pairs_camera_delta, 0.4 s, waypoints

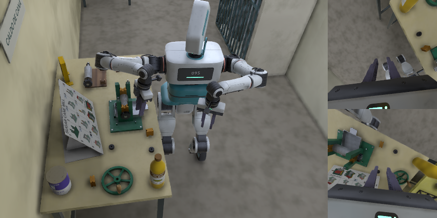R -128 9 1595, -18 71 68, 43 67 -60, 32. L 223 84 1572, -4 68 74, -96 -22 16, 32. Base. Camera 2251, 4 -68 -73

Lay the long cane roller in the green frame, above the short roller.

R: position x=-1 y=+0 z=+0 rotation rx=+0.0 ry=+0.0 rz=-0.1 | L: position x=-1 y=-1 z=+0 rotation rx=+0.0 ry=+0.0 rz=-0.1 | base forward=+0 left=+0 turn_left=-9.5
